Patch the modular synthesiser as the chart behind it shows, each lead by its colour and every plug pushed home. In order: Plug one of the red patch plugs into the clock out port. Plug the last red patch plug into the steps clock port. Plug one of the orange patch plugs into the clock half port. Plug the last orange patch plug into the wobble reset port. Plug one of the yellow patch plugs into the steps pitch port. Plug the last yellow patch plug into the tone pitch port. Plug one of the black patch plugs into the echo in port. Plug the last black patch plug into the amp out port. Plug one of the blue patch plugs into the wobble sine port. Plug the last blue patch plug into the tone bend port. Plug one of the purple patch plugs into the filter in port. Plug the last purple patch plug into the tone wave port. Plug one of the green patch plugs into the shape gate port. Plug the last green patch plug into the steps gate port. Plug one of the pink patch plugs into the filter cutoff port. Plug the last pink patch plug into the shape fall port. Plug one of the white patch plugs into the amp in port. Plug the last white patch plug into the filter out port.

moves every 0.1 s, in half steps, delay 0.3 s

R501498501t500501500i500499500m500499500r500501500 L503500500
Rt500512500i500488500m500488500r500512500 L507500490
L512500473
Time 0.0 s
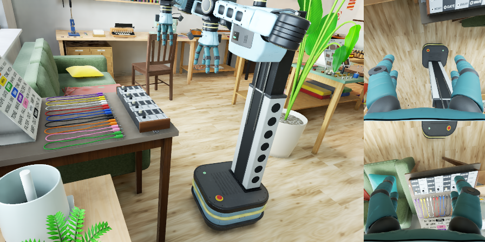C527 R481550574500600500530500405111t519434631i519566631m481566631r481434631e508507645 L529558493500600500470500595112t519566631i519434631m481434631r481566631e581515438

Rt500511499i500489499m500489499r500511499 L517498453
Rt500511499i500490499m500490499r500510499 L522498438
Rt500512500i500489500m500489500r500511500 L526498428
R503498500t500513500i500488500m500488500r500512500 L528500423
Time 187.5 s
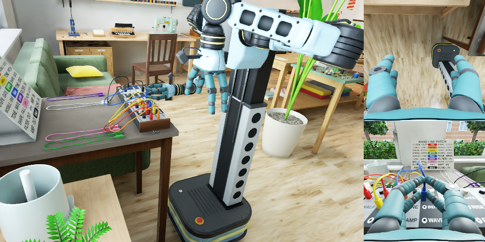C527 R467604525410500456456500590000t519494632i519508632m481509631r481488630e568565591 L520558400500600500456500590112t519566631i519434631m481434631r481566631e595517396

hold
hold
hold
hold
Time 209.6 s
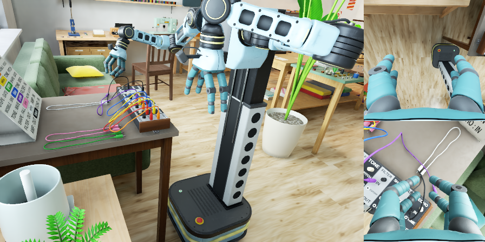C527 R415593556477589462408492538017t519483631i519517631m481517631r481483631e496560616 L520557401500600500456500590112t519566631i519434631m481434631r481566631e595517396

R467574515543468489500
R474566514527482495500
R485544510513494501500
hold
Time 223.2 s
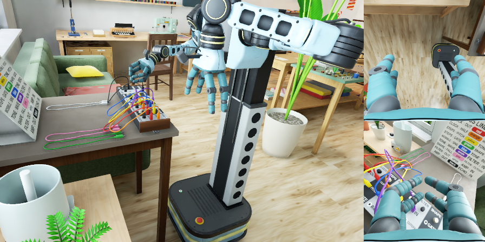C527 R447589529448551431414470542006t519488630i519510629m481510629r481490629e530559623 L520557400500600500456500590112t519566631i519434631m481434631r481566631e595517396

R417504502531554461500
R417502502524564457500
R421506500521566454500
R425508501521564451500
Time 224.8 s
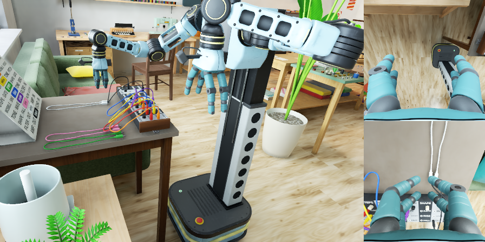C527 R409601531499600499455500589013t519485631i519515631m481515631r481485631e470563575 L520558400500600500456500590112t519566631i519434631m481434631r481566631e595517396

hold
hold
R502500504
hold
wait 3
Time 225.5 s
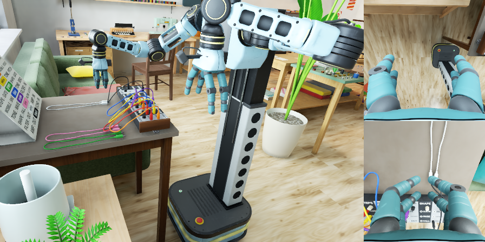C527 R409601531499600499455500589013t519485631i519515631m481515631r481485631e470563575 L520558400500600500456500590112t519566631i519434631m481434631r481566631e595517396

B500505500
B500513500
B500524500
B500534500
B500543500
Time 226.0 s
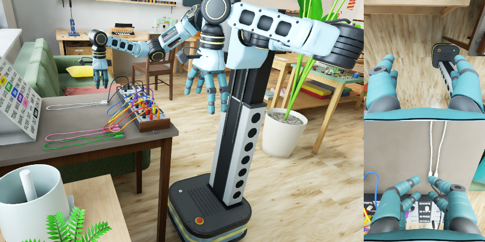C527 R409601531499600499455500589013t519485631i519515631m481515631r481485631e470563575 L520557400500600500456500590112t519566631i519434631m481434631r481566631e596517396

B500550500
B500556500
B500561500
B500565499
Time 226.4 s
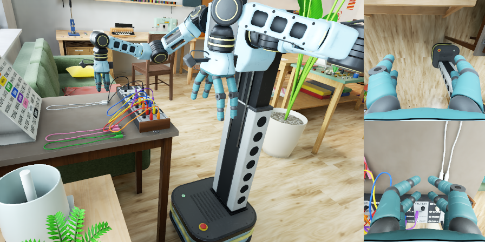C527 R414601520499600499455500589013t519485631i519515631m481515631r481485631e476563564 L526557389500600500456500590112t519566631i519434631m481434631r481566631e601517384

B500567499
B500567500
B500565500
B500562500
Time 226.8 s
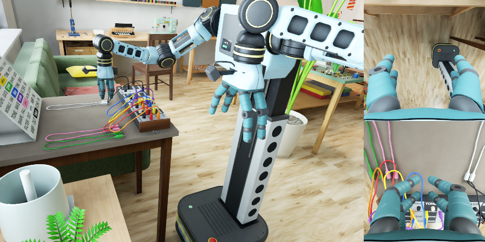C527 R425601498499600499455500589013t519485631i519515631m481515631r481485631e486563542 L536557367500600500457500590112t519566631i519434631m481434631r481566631e612517362

B500557500
B500551500
B500544500
B500536500
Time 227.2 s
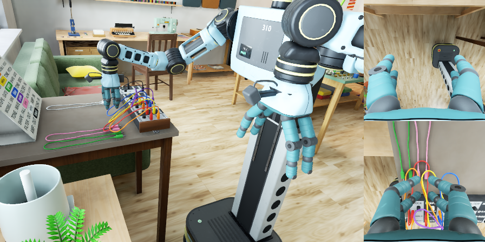C527 R437601473499600499455500589013t519485631i519515631m481515631r481485631e498563518 L548558342500600500457500590112t519566631i519434631m481434631r481566631e623517338

B500526500
B500516500
hold
hold
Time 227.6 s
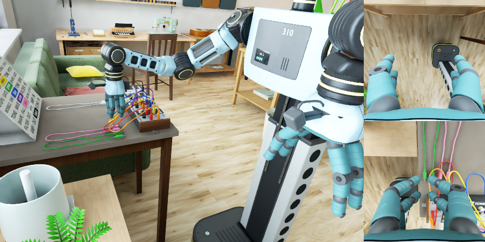C527 R445601456499600499455500589013t519485631i519515631m481515631r481485631e506563501 L557558325500600500457500590112t519566631i519434631m481434631r481566631e631517321

hold
hold
hold
hold
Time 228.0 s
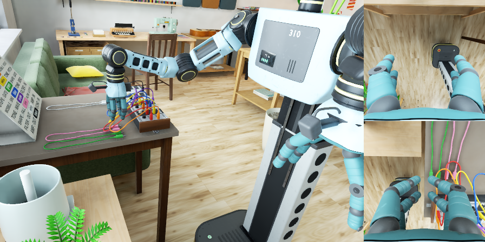C527 R447601453499600499455500589013t519485631i519515631m481515631r481485631e508563497 L558558322500600500457500590112t519566631i519434631m481434631r481566631e633517317

hold
hold
R502502504
R509518503
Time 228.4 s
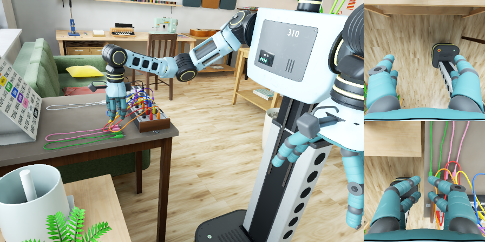C527 R447601453499600499455500589013t519485631i519515631m481515631r481485631e508563497 L558558322500600500457500590112t519566631i519434631m481434631r481566631e633517317

R516540504
R520568505500502500500
R520586508
R515590514499502501500
